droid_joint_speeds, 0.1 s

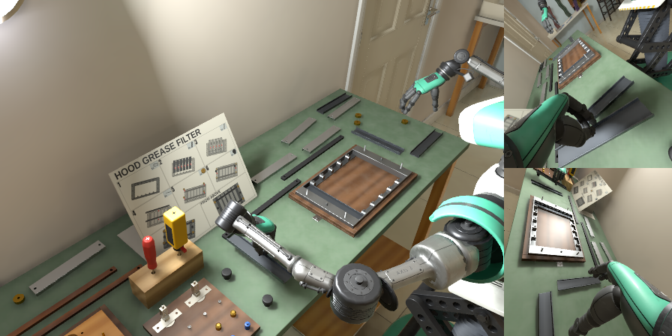R joints 85 87 -56 96 116 -79 -41, 472 -401 167, 0 0 -100, 63 78 0, 96, tips 15 -12 123, 21 106 124, 4 106 125, -13 107 122, -28 104 102. L joints 87 73 -72 73 121 -92 -88, 490 423 59, 0 0 -100, -2 100 0, 0, tips 15 -40 124, 24 -53 125, 6 -53 125, -10 -40 61, -21 -39 55. Torso joints 193. Base. Camera -43 1034 991, 54 -57 -62, -72 -69 1

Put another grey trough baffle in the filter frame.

[0.00, 0.00, 0.00, 0.00, 0.00, 0.00, 0.00, 0.00, 0.000, 0.000, 0.000, 0.000, 0.000, 0.000, 0.000, 0.000, 0.000, 0.000, 0.000, 0.000, 0.000, 0.000, 0.000, 0.03, -0.06, 0.13, 0.71, -0.06, 0.25, 0.74, 1.00, 0.000, 0.000, 0.000, 0.000, 0.000, 0.000, 0.000, 0.000, 0.000, 0.001, -0.004, -0.010, 0.000, 0.000, 0.000, 0.000, 0.000, 0.000, 0.00]
